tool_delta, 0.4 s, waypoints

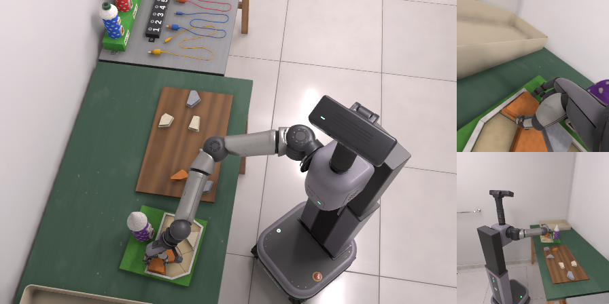R -272 1663 402, 0 93 -36, -100 0 1, 31, tips 13 9 104, 12 68 105, 5 38 53, -8 36 47. Base. Camera 2614, -1 89 45, 100 1 0

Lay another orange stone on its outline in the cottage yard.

R499500504500500500485t500509499i500491499m500500500r500500500 B500500500
